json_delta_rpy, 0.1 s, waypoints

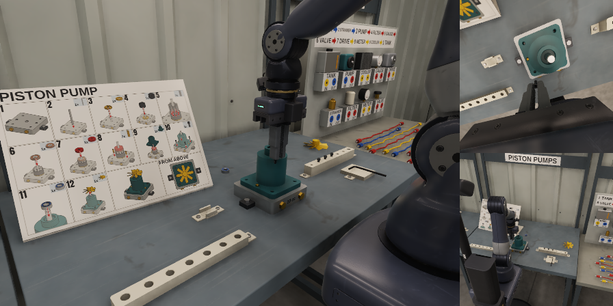R 358 47 137, 0 0 -100, -6 -100 0, 9. Base. Camera -19 519 352, 70 -62 -34, -66 -75 1

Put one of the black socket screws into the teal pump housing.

{"arm": {"position": {"x": 0.5, "y": 8.1, "z": -35.6}, "rotation": {"roll": 0.3, "pitch": -0.2, "yaw": -1.7}, "grip": 0.00}, "base": {"forward": 0.0, "left": 0.4, "turn_left": 0.0}}
